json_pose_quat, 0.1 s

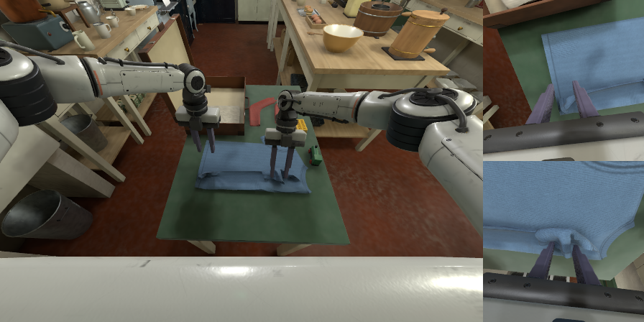R 450 -141 38, -50 4 -86, -8 -100 1, 40. L 536 136 83, -9 1 -100, -9 -100 0, 40. Base. Head 0 55. Camera 142 0 562, 57 0 -82, 0 -100 0
{"right": {"position": [0.450, -0.141, 0.038], "rotation": [0.007, -0.964, 0.041, 0.261], "gripper": 0.040}, "left": {"position": [0.536, 0.136, 0.083], "rotation": [0.001, -0.998, 0.045, 0.044], "gripper": 0.040}, "base": [0.000, 0.000, 0.000], "head": [0.000, 0.960]}

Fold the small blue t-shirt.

{"right": {"rotation": [0.007, -0.965, 0.041, 0.259]}, "left": {"rotation": [0.001, -0.998, 0.045, 0.045]}}
